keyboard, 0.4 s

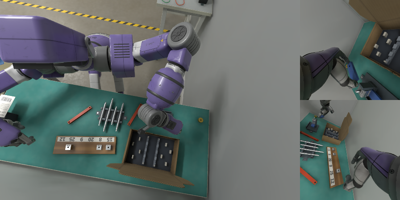R -428 559 46, 0 100 0, 77 0 -64, 27, tips 17 18 107, 16 76 108, 6 44 74, -10 40 66. L 154 664 102, 20 92 32, -85 1 52, 42, tips 15 -7 124, 16 -83 125, 6 -44 64, -10 -43 55. Base. Camera 801, 6 94 32, 100 -7 0

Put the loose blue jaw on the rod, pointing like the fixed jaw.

L> a33 r7 w47 q17 x15
